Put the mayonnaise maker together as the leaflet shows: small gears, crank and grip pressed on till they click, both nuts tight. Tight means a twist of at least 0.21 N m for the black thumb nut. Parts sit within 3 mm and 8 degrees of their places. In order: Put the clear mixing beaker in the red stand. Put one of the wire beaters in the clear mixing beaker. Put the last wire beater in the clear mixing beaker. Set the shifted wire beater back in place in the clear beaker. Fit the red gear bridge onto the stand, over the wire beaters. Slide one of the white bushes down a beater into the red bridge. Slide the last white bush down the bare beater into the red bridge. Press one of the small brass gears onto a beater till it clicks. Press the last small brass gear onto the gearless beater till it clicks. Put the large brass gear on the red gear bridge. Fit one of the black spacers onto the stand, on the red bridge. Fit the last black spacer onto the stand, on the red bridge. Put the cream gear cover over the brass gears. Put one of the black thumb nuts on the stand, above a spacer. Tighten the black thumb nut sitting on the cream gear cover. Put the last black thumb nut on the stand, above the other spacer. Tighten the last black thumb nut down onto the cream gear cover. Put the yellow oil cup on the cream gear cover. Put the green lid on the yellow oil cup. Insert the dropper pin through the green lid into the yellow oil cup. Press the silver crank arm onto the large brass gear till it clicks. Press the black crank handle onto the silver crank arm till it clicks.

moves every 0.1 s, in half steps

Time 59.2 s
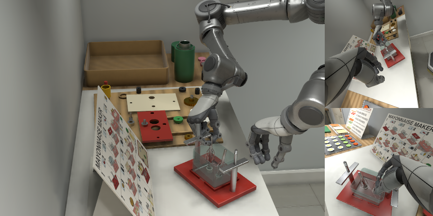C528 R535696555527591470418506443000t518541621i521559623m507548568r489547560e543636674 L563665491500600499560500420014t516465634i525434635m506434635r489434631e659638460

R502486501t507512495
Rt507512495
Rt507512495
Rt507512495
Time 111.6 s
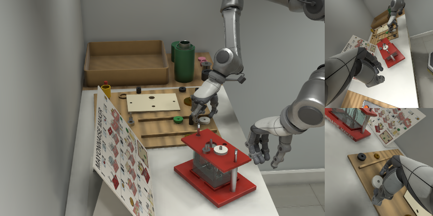C528 R537722633499600499422498438030t514518622i516583623m507547580r489543571e571619718 L563665491500600499560499420014t516465634i525434635m506434635r489434631e659638460

hold
hold
hold
hold
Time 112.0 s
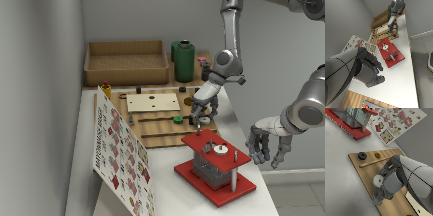C528 R537723633499600499422498438030t514518622i516583623m507547580r489543571e571619718 L563665491500600499560499420014t516465634i525434635m506434635r489434631e659638460

Rt500502500i500497500
Rt501504500i501495500
Ri501495500
Ri501495500
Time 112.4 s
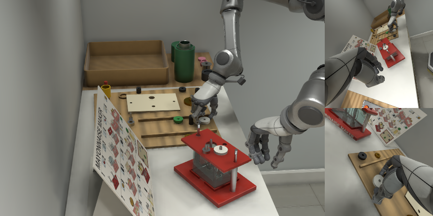C528 R537723633499600499422498438025t515521622i517579623m507547580r489543571e571619718 L563665491500600499560499420014t516465634i525434635m506434635r489434631e659638460

Rt500502500i500495500
Rt500502500i500495500
Ri500498499
Rt500507498i501494497m500500498r500500498
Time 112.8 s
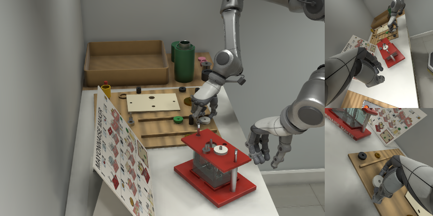C528 R537723633499600499422498438022t515522623i517575624m507547580r489543571e571619718 L563665491500600499560499420014t516465634i525434635m506434635r489434631e659638460

Rt501513497i502489496m500500496r500500497
Rt501514497i502488496r500500497
Rt501514497i502487496m500500497r500500497
Rt501514497i502486496m500500497r500500497
